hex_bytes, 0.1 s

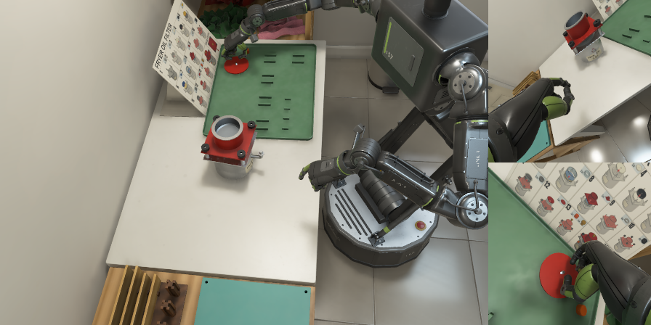R -158 1296 1432, 1 100 0, -100 1 -7, 13, tips 17 27 107, 18 67 108, 6 44 74, -10 40 66, -22 39 60. L 122 1143 703, 1 100 0, 98 0 -21, 0, tips 33 -78 95, 29 -109 122, 5 -40 64, -10 -38 58, -22 -37 55. Base. Camera 2087, -8 82 57, 100 9 0

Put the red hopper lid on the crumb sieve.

8017FF8097F37FC80ADC7800800800800800800800800800800800800800800800800800800800800800FFF800800800800800800800800800800800800800800800800800800
